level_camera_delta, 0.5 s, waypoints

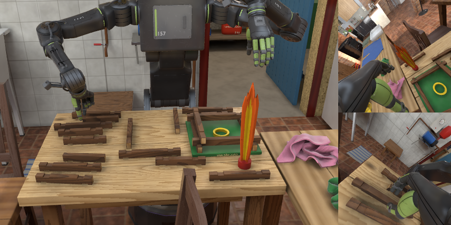R -357 668 1273, 0 100 0, -6 0 100, 26, tips 15 26 124, 24 68 125, 7 68 125, -10 40 66, -21 39 60. L 287 408 1194, 0 100 0, -7 0 100, 96, tips 15 12 123, 21 -106 124, 4 -106 125, -13 -107 122, -28 -104 102. Base. Camera 733, 0 46 89, 100 1 0

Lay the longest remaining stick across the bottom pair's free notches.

R501523501500500500501t500501500i500500500m500500500l500500500 L500500500 B500500500
